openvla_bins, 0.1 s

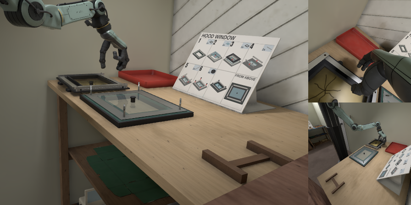R -196 -170 1318, -17 97 18, 83 4 56, 61, tips 20 16 149, 31 96 150, 8 96 150, -13 48 79. Base. Camera 283, 5 -96 -26

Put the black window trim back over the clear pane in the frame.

127 134 132 127 130 129 134 128 128 128 128 128 128 128 128 128 128 128 128 128 128 128
